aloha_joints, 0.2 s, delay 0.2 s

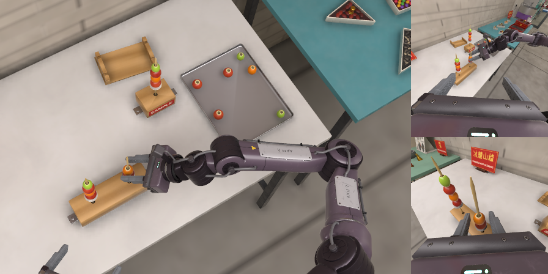R joints 43 57 -46 112 -39 -28 -97, 609 -147 977, 73 39 -56, 46 -89 -1, 42. L joints 84 65 -57 113 -60 30 -95, 488 102 1174, 21 -81 -54, -95 -29 8, 110. Torso joints 703. Base. Camera 253 191 2405, 17 -35 -92, -78 -62 9
[1.469, 1.136, -0.990, 1.971, -1.054, 0.524, -1.659, 1.00, 0.752, 0.989, -0.805, 1.956, -0.683, -0.486, -1.698, 0.38, 0.703, 0.000, 0.000, 0.000]

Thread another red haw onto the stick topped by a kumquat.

[1.469, 1.136, -0.990, 1.970, -1.055, 0.524, -1.659, 1.00, 0.677, 1.149, -0.760, 2.088, -0.653, -0.445, -1.635, 0.41, 0.703, 0.000, 0.000, 0.000]
